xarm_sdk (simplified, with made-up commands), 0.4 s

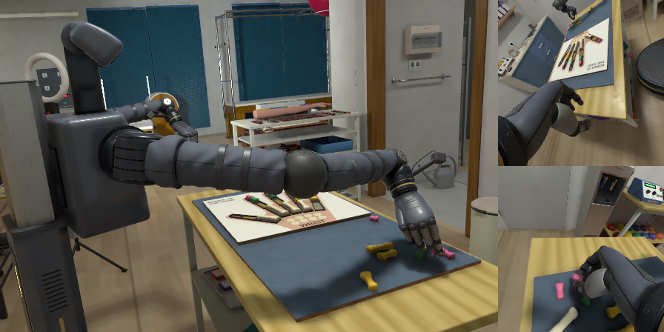R 574 -596 47, 24 -29 -93, -78 -63 0, 2, tips 15 33 124, 16 58 125, 7 43 71, -10 41 63, -21 40 57. L 520 410 162, 0 0 -100, -24 97 0, 20, tips 15 -23 125, 15 -71 126, 7 -44 74, -10 -41 66, -21 -39 60. Base. Camera -249 -1002 463, 59 77 -23, 78 -62 -8
right.set_servo_cartesian([574.3, -596.2, 47.1, -180.0, -22.0, -51.2])
right.set_gripper_position(22)
right.move_thumb(15.0, 33.3, 123.8)
right.move_index(15.9, 58.3, 125.3)
right.move_middle(6.6, 43.3, 71.3)
right.move_ring(-9.7, 40.5, 63.1)
right.move_little(-20.9, 39.7, 57.3)
left.set_servo_cartesian([520.2, 409.9, 162.0, 179.9, 0.1, -165.9])
left.set_gripper_position(175)
left.move_thumb(14.7, -22.5, 124.5)
left.move_index(15.1, -71.0, 126.0)
left.move_middle(6.7, -43.6, 73.5)
left.move_ring(-9.9, -40.5, 66.0)
left.move_little(-21.1, -38.8, 59.8)
base.move(0.0, 0.0, 0.0)

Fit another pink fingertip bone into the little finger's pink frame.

right.set_servo_cartesian([596.7, -525.2, 76.4, -180.1, -22.1, -38.1])
right.set_gripper_position(0)
right.move_thumb(16.3, 44.4, 120.6)
right.move_index(17.6, 47.5, 121.9)
right.move_middle(6.6, 43.4, 66.6)
right.move_ring(-9.7, 40.5, 58.4)
right.move_little(-20.2, 40.7, 53.9)
left.set_servo_cartesian([520.0, 410.0, 162.1, 179.9, 0.1, -165.9])
left.set_gripper_position(174)
left.move_thumb(14.9, -22.2, 124.5)
left.move_index(14.3, -71.5, 125.8)
left.move_middle(6.6, -43.2, 73.3)
left.move_ring(-9.9, -40.2, 65.5)
left.move_little(-20.9, -38.7, 59.7)
